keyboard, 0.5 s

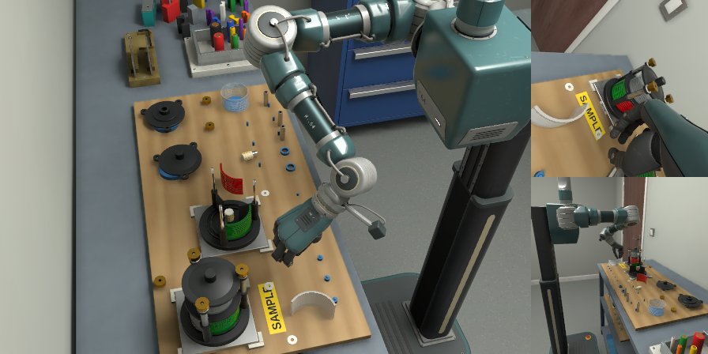R 53 969 692, -17 97 20, -79 -1 -61, 11, tips 15 34 124, 24 60 125, 6 60 125, -10 40 66, -21 39 60. Base. Camera 1088, 0 73 68, 100 0 0

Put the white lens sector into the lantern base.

> d26 f11 s31 q19 l1
